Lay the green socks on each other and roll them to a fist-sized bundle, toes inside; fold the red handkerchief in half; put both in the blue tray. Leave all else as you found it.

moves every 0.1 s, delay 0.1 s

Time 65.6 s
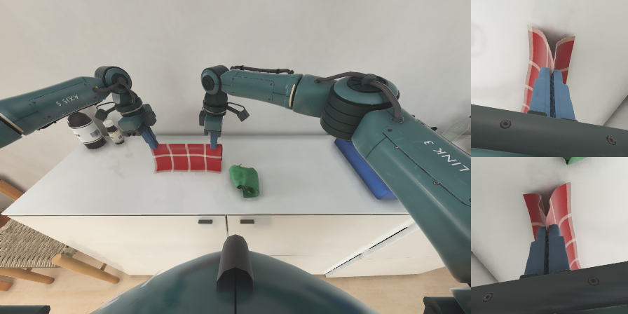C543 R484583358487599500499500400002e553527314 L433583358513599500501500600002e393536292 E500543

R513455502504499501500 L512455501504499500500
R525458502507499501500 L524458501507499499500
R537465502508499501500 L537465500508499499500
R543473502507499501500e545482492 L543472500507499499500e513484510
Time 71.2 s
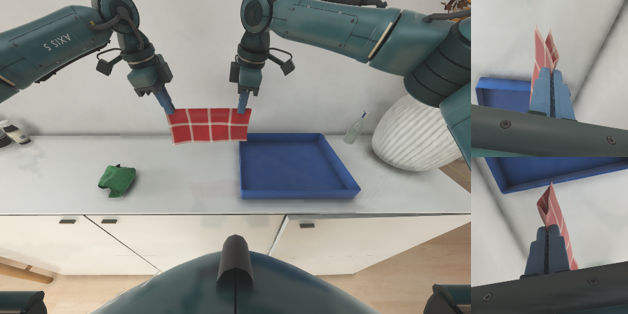C543 R506556360485598514501515401002e577514310 L456556359514598515499485599002e402525297 E500543

B500486500
B500489500
B500492500
B500495500
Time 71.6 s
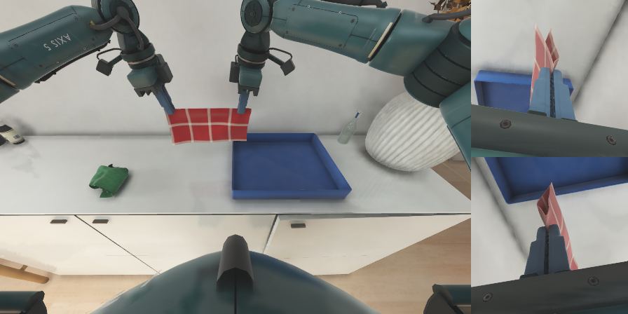C543 R506556360485598514501515401002e577514310 L456556359514598515499485599002e402525297 E500543

hold
hold
hold
R513500502501500500500 L513500502501500500500
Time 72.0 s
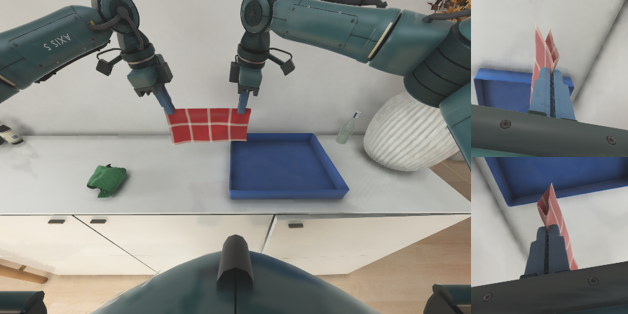C543 R507556360485598514501515401002e576514310 L456556359514598515499485599002e402525297 E500543

R527500505502500500500 L527500505502500500500
R541501508502500500500 L541501508502500500500
R549502510503500500500 L549502510503500500500
R552502511503500500500e537504486 L552502511504500500500
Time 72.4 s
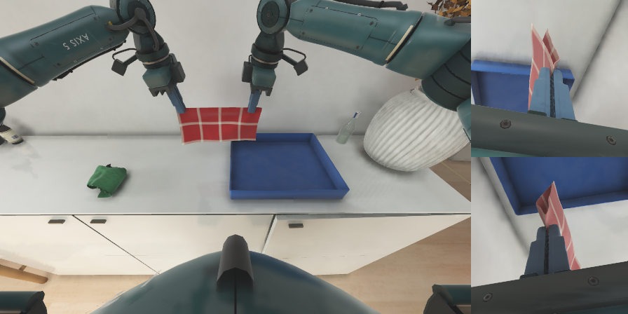C543 R520556362485597517501518402002e589516307 L469556362514597517499483599002e412524303 E500543

R552503512503500500500 L551502512504500500500
R551504513504500499500 L551504513504500499500
R551506514504500499500 L551506514505500499500
R552508514505500500500 L551508514505500500500
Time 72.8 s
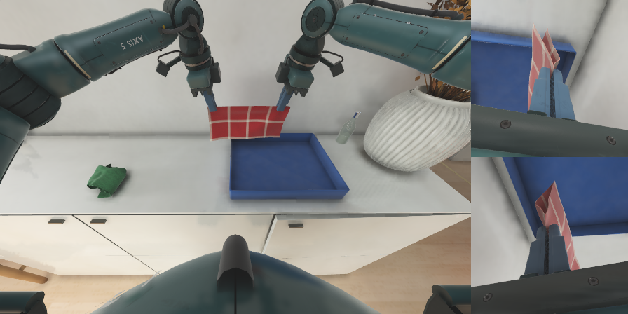C543 R542558368485596523502523403002e603519301 L492558367515596523499477597002e429523310 E500543

R550510515506500500500e526510484 L549510515506500500500
R547515516508500499500e523510485 L547516517508500500500
R541522518509500499500e521514486 L541523519509500499500
R525532523508500500500 L524532524509500499500
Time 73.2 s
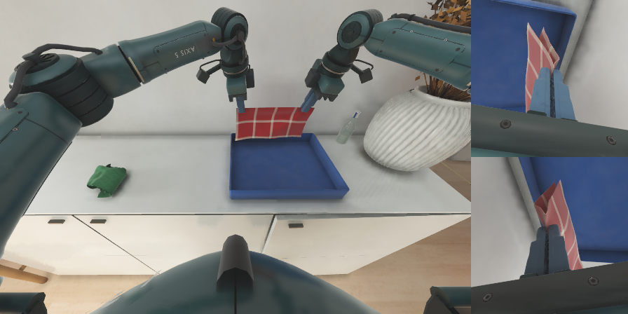C543 R563563375485594532502533406002e613524295 L512563374514594532499468595002e447526313 E500543

R509539528507500500500 L508540528508500499500
R499542524506500499500 L498543524507500500500
R497542513506500500500 L497543514506500500500
R499537498 L498537499
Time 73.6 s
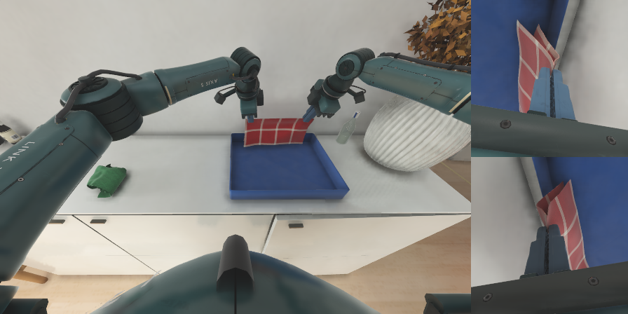C543 R567578385485591540502540409002e612531297 L516578383514590541499459591002e451533314 E500543

R500532487503500500500e511508491 L498532488503500500500
R499526479504500500500e516505485 L499526479504500500500
R499520473505500500500 L499521472505500500500
R500518469505500500500 L500518469505500500500
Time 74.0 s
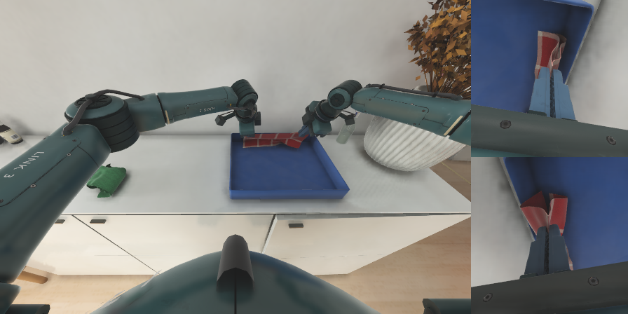C543 R566593379485587546502547412002e619537291 L516593378514587547499453588002e443540314 E500543

R500516469505500500500 L500516469505500500500
R500516471503500500500 L500516472503500500500
R500515474 L499515475
R500515477500500500500 L499515477e494503499
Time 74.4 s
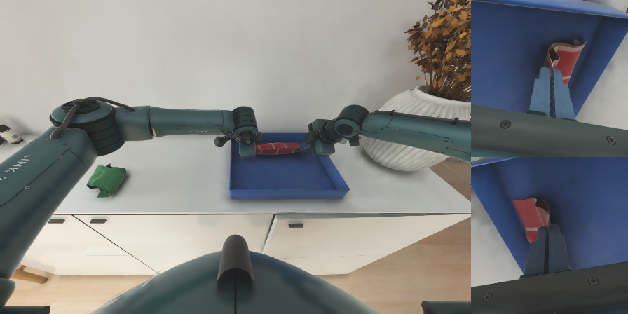C543 R566600366485584551502552415002e626540283 L516600365514584552499448585002e438542314 E500543

R500513480e504504494 L500513480e497502500
R500508488e505500494 L500507488
hold
L500500500
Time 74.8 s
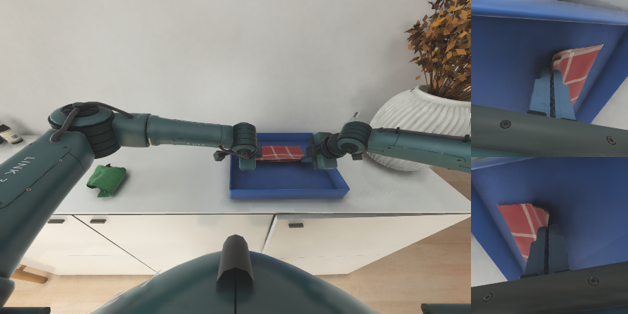C543 R566604359485584551502552415002e628541280 L516605359514584552499448585002e437542314 E500543

hold
L500500500
R500500499500500500510 L500500500500500500509
R500500499500500500509 L500500499
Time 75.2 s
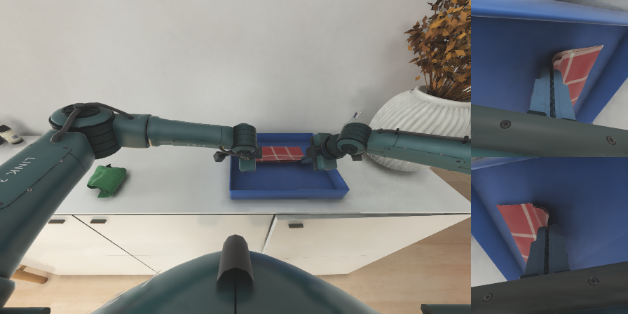C543 R566605359484584551502552415004e628541280 L516605358514584552499448585003e437542314 E500543

R501500497500500500517 L500499497500500500518
R500499495 L500498495
R500493490 L500493490
R500481481497500501500 L500481481497500500500
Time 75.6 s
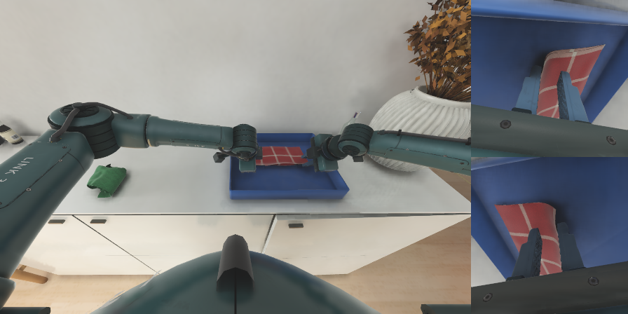C543 R567604357485584551502552415021e629541278 L516604356514584552499448585021e436542313 E500543

R500468474494500501500 L500468474494500500500
R499459474491500500500 L500459473491500500500
R499457476488500499500 L499459476489502501508
R501462479487500499503 L493467482488508503500
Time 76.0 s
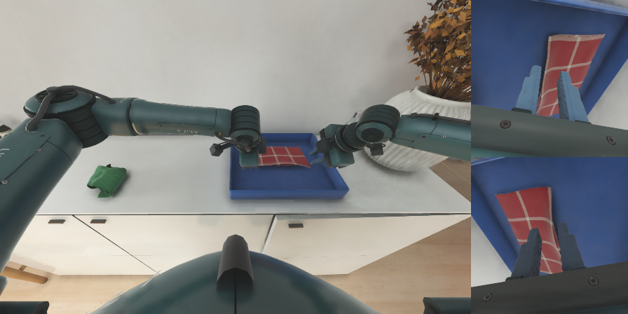C543 R567588346485590541502541409021e631536273 L516588345515590541500458591023e434533313 E500543

R504469480487500499505e498484500 L484478486489515505520
R505478482489501498500 L473489488493521507500
R505484484492501497507 L464497487495525507517
R506488485493500497500 L455499487496526507500
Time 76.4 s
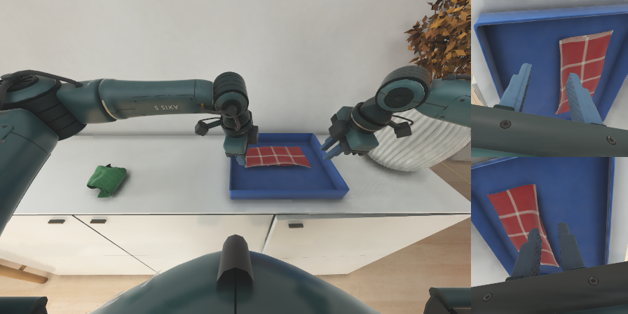C543 R569577338488596527502527404021e631531273 L506582339516595525530471591052e423530310 E500543

R505490486493500497509 L450499488497524507513
R505492489494501497500 L447500489497522507500
R504494491495501498500 L447500490497519506509
R503496492495500498500 L446500492497518506500
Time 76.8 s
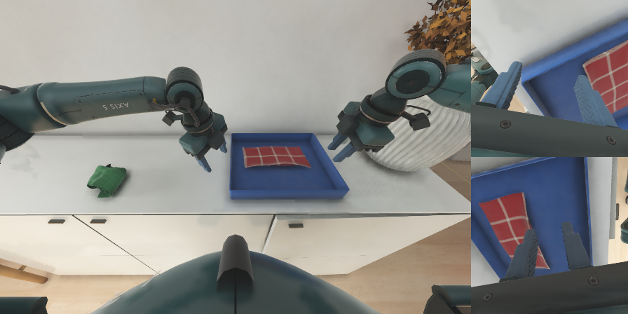C543 R571574333492598518502518402030e631529272 L483581333514598516561479577073e405532301 E500543

R503496493495500498504 L446500493497516505507
R503497495496500498500 L446500494497515505500e465501470
R502497496496501499500 L446500495498514505506
R502498496496501499500 L446500496498514504500
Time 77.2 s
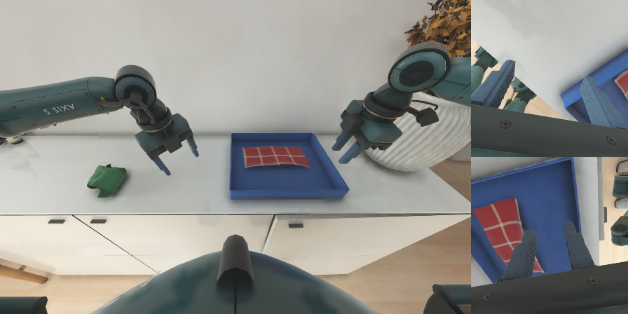C543 R573572331494599512502512401034e631528273 L460581330511599509578486561086e390533288 E500543

R502498496497500498500 L446500497498513504506
R502498497497500498500 L446500499498512504500
R502499498497500499503 L447500499498512504506
R502500498497500499500 L446500500498511504500
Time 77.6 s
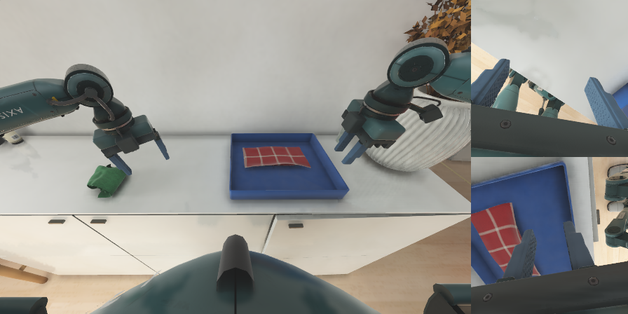C543 R573572329497600507502507400035e630528274 L437581329508600505589491545098e380535274 E500543

R501500498497500499504 L446500500499511504505
R501499499497500499500 L446500501499511504500
R501499499497500499500 L446500502499510504504
R501500499497501499500 L446500503499509503500
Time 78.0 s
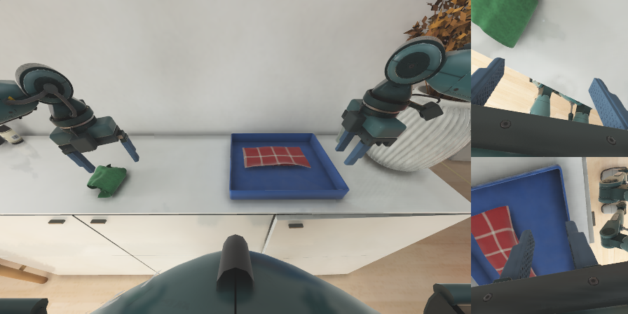C543 R574571329498600503502503400039e629527275 L413581329503600502595496531107e375537263 E500543

R501500500498501499500 L450500504499509503503e496498487
R501500500498500499500 L459500503499508503500
L471500502499505502500
L486500501
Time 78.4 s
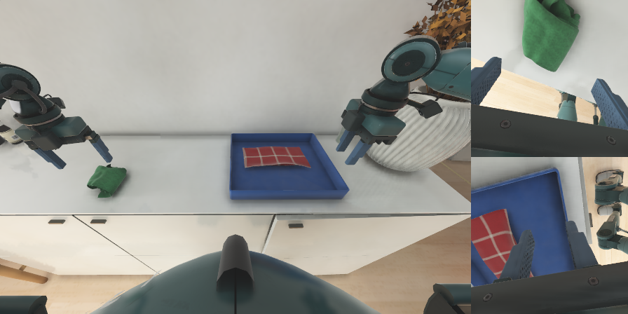C543 R574571329500600500502500400039e628527276 L395581330501600500598499520110e374537259 E500543

L496500501
hold
hold
hold
L501512506
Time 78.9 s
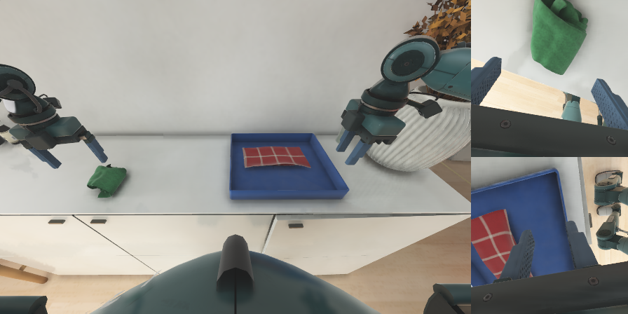C543 R574571329500600500502500400039e628527276 L394581330500600500598500520110e374537259 E500543

L502525512
L502536513
L502540510
L501539505
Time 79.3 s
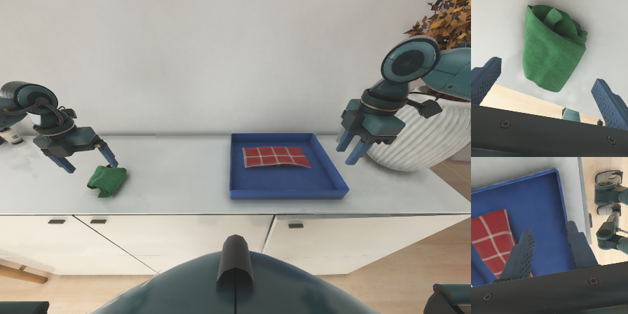C543 R574571329500600500502500400039e628527276 L395595334500600499598500520110e375540263 E500543

L500536502
L500532500
L500526500
L500516500
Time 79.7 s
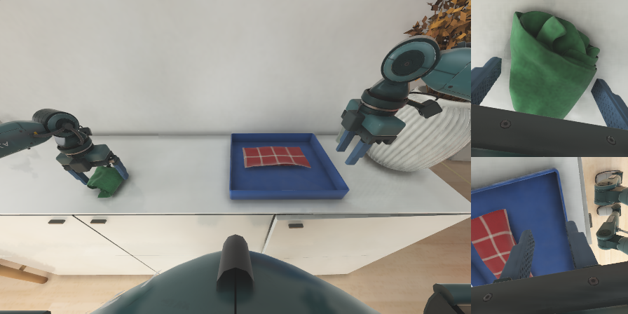C543 R574571329500600500502500400039e628527276 L395609335500600500598500520110e375543264 E500543

hold
hold
L500499500500501500497
hold
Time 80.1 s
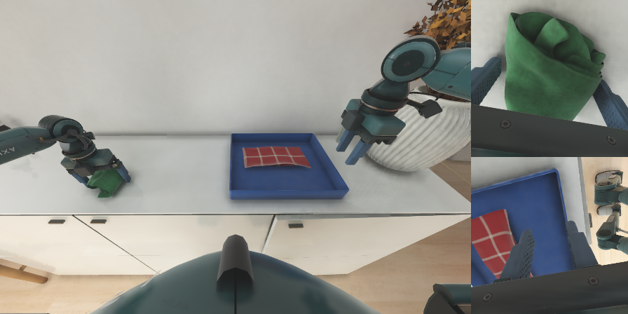C543 R574571329500600500501500400039e628527276 L395611335500600500598500519109e375544264 E500543

hold
L500500500500500500497
hold
L500500500500500500497
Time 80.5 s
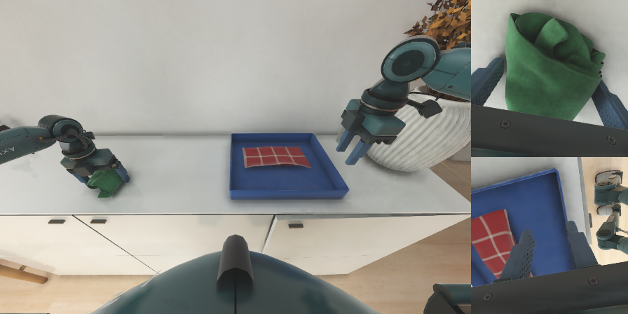C543 R574571329500600500502500400039e628527276 L395611335500600500598500519104e375544264 E500543

hold
L500500500500500500497
hold
L500500500500500500497
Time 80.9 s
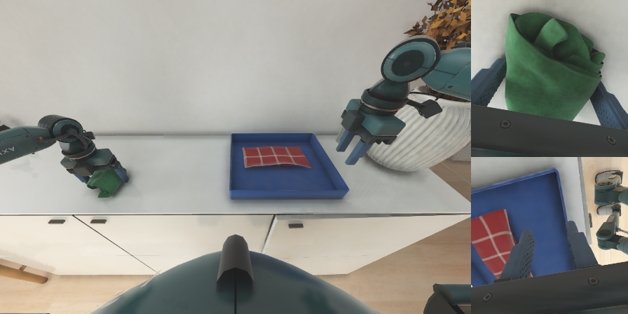C543 R574571329500600500502500400039e628527276 L395611335500600500598500519098e375544264 E500543

hold
L500500500500500500497
hold
L500500500500500500497
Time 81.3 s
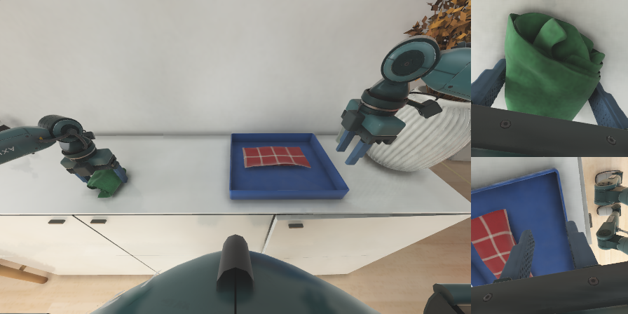C543 R574571329500600500502500400039e628527276 L395611335500600500598500519092e375544264 E500543

hold
L500500500500500500497
hold
L500500500500500500497
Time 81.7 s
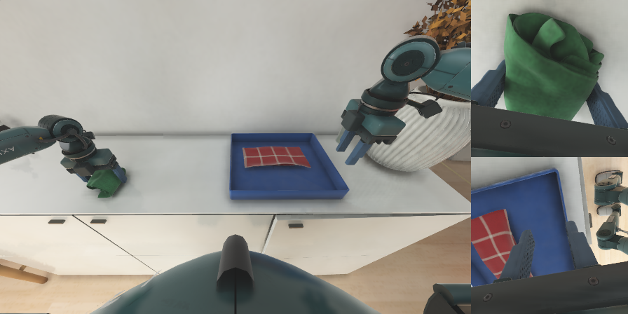C543 R574571329500600500502500400039e628527276 L395611335500600500598500519086e375544264 E500543

hold
L500500500500500500497
hold
L500500500500500500497
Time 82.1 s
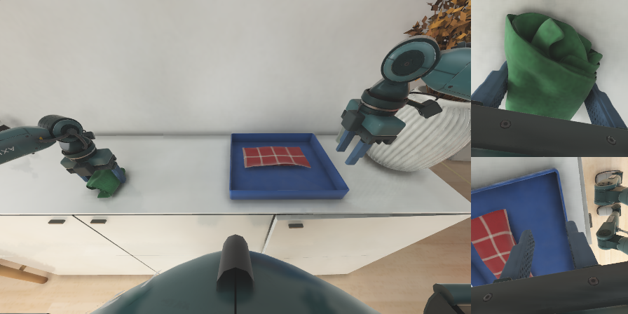C543 R574571329500600500502500400039e628527276 L395611335500600500598500519080e375544264 E500543

hold
L500500500500500500497
hold
L500500500500500500497
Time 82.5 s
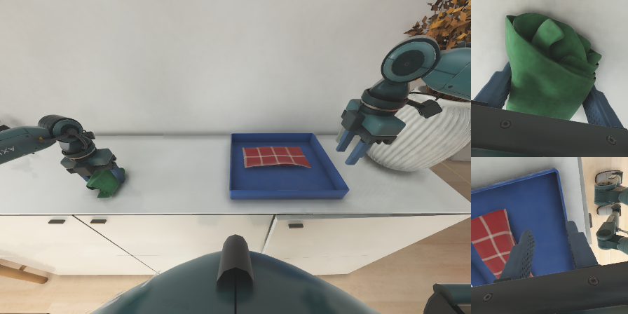C543 R574571329500600500502500400039e628527276 L395611335500600500598500519074e375544264 E500543

hold
L500500500500500500497
hold
L500500500500500500497
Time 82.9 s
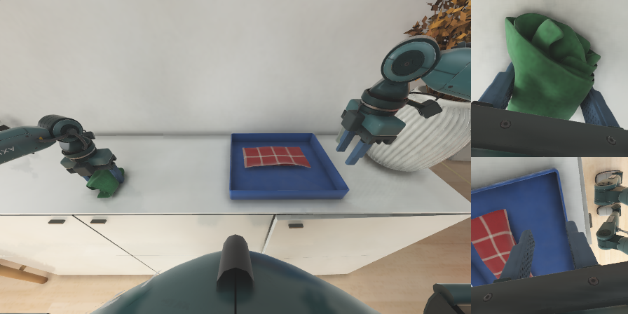C543 R574571329500600500502500400039e628527276 L395611335500600500598500519068e375544264 E500543

hold
L500500500500500500497
hold
L500501500500500500497
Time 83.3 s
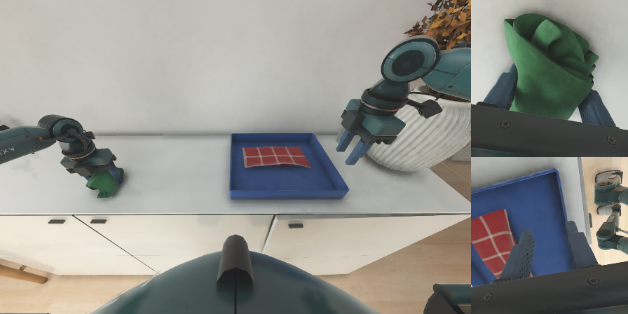C543 R574571329500600500502500400039e628527276 L395611335500600500598500519062e375544264 E500543

hold
L500500499500500500497
hold
L500500500500499500497
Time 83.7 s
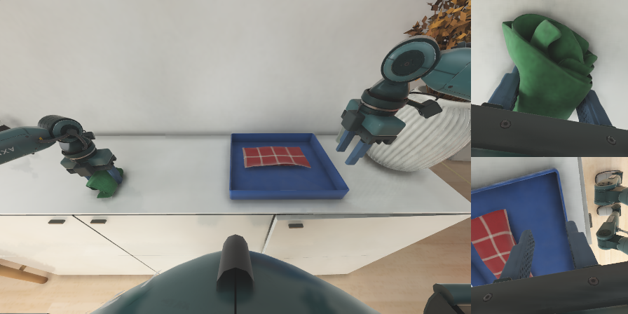C543 R574571329500600500502500400039e628527276 L395611335500600500598500519057e375544264 E500543

hold
L500500500500500500497
hold
L500500500500500500497
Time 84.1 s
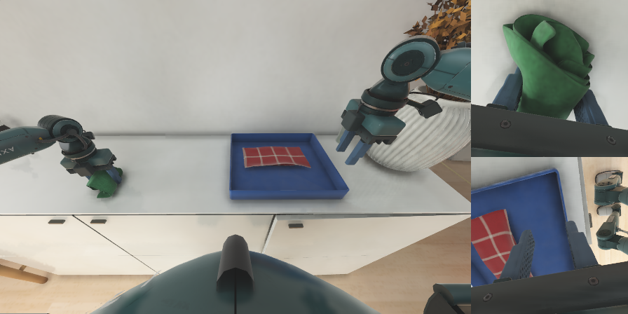C543 R574571329500600500502500400039e628527276 L395611335500600500598500520051e375544264 E500543

hold
L500501500500500500497
hold
L499500500500500500497
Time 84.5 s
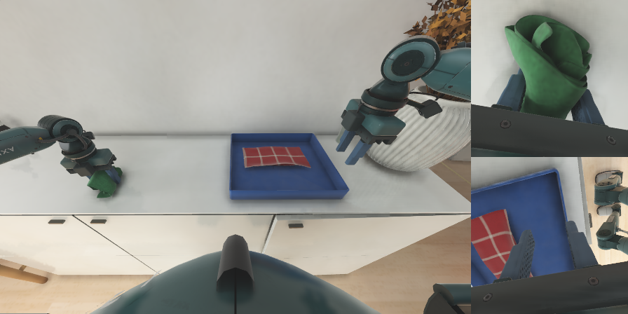C543 R574571329500600500502500400039e628527276 L395611335500600500598500520045e375544264 E500543

hold
L500500500500500500497
hold
L500501500500500500497
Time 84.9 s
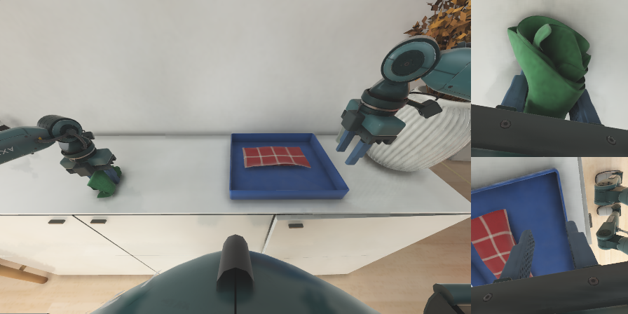C543 R574571329500600500502500400039e628527276 L395611335500600500598500520040e375544264 E500543

L500499500
L500492500500500500497
L500482500
L500473500500500500497
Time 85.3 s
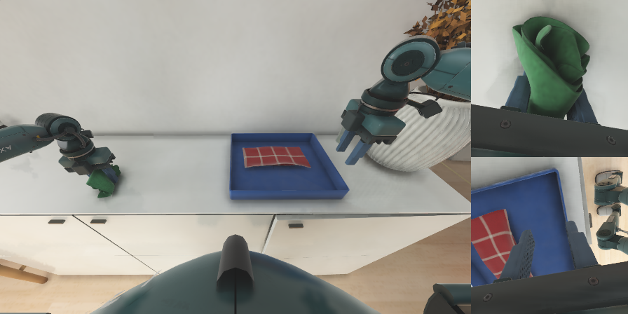C543 R574571329500600500502500400039e628527276 L395607335500600500598500520035e375543263 E500543

L500467500
Re500501500 L500465500500500501497e500489500
L500465500
L500471500499500500497
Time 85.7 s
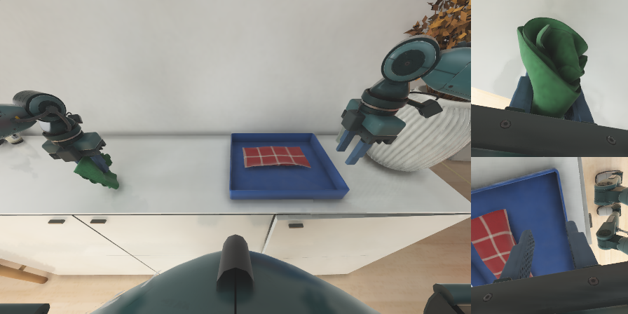C543 R574571329500600500502500400039e628527276 L395592335500600501598500520030e375539263 E500543

L500478500
L500488500500500500497
hold
L499500500500500500497
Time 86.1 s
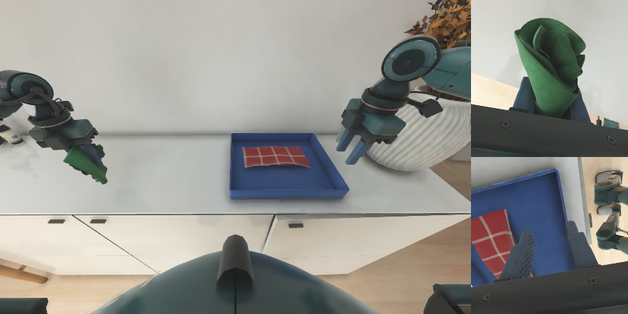C543 R574571329500600500502500400039e628527276 L395586335500600500598500520025e375537263 E500543

hold
L500500500500500500497
hold
hold
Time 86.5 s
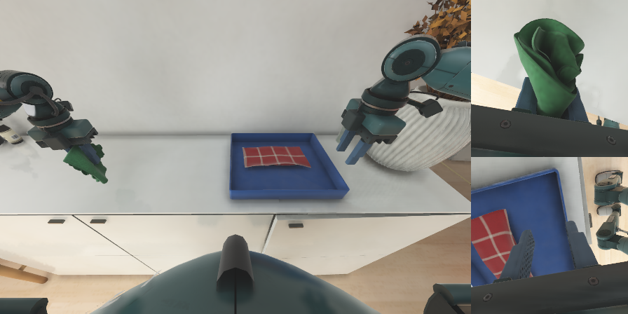C543 R574571329500600500502500400039e628527276 L395586335500600500598500520022e375537263 E500543

hold
hold
hold
hold
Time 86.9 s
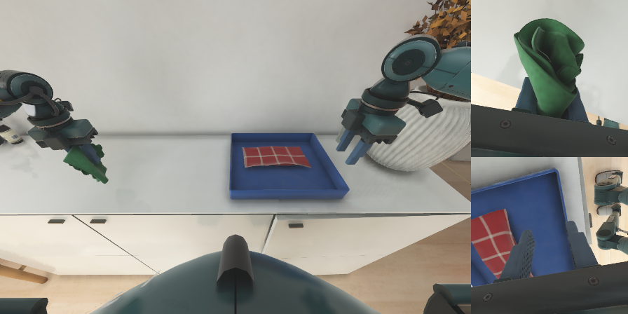C543 R574571329500600500502500400039e628527276 L395586335500600500598500520022e375537263 E500543

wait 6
L513497501500497500500
L528494502500493500500
L544491504500489500500
L555490504500485500500
